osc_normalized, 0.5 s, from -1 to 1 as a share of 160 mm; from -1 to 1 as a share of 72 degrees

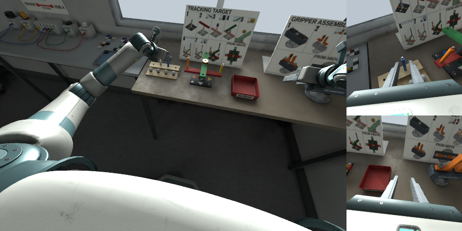R 686 -403 157, 70 -4 -71, -6 -100 0, 44. L 817 221 89, 72 -23 -66, -30 -95 0, 34. Base. Camera 124 15 567, 53 13 -84, 23 -97 0

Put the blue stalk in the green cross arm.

[0.000, 0.000, 0.000, 0.000, 0.000, 0.000, 0.31, 0.047, -0.014, -0.048, 0.000, 0.000, 0.000, 0.47, 0.000, 0.000, 0.000]
